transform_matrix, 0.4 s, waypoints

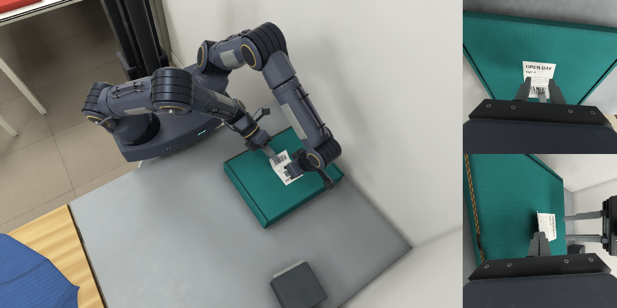R 422 224 87, 72 33 -61, 64 0 77, 0. L 503 237 114, -31 0 -95, 1 -100 0, 36. Base. Camera 781 -181 985, -43 27 -86, 52 85 0
right matrix: -0.254 0.641 0.724 0.422 0.945 0.003 0.328 0.224 0.208 0.767 -0.606 0.087; gripper: 0.000
left matrix: 0.951 0.008 -0.308 0.503 0.009 -1.000 0.002 0.237 -0.308 -0.005 -0.951 0.114; gripper: 0.036
base: 0.000 0.000 0.000

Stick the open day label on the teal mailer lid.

right matrix: -0.254 0.641 0.725 0.421 0.945 0.003 0.328 0.224 0.208 0.768 -0.606 0.087
left matrix: 0.951 0.007 -0.308 0.502 0.008 -1.000 0.002 0.237 -0.308 -0.004 -0.951 0.108
